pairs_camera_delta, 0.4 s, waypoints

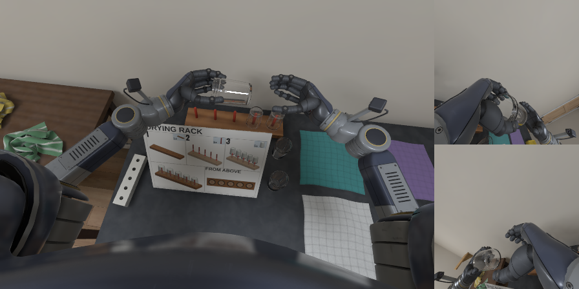R 153 -130 503, -100 -8 5, 10 -90 43, 78, tips 15 0 124, 21 93 126, 4 93 126, -12 94 121, -27 92 108. L 7 -145 502, 100 8 -4, -9 90 -43, 54, tips 15 -11 124, 21 -78 126, 4 -81 125, -12 -76 121, -28 -90 109. Base. Head 6 64. Camera 801, 0 -43 -90

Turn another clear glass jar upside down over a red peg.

R: position x=-15 y=+0 z=-1 rotation rx=+0.1 ry=+0.0 rz=-0.1 grip=-1 index index_x=+0 index_y=+0 index_z=+0 middle middle_x=+0 middle_y=+0 middle_z=+0 ring ring_x=+0 ring_y=+0 ring_z=+0 little little_x=-1 little_y=+3 little_z=-1 | L: position x=+0 y=+0 z=+0 rotation rx=+0.0 ry=+0.1 rz=+0.0 grip=-15 thumb thumb_x=+2 thumb_y=-21 thumb_z=-3 index index_x=+0 index_y=+11 index_z=-2 middle middle_x=+1 middle_y=+7 middle_z=-1 ring ring_x=+0 ring_y=+2 ring_z=+0 little little_x=+0 little_y=+0 little_z=+0 | base forward=+0 left=+0 turn_left=+0.0 | head pan=+0.0 tilt=-0.1
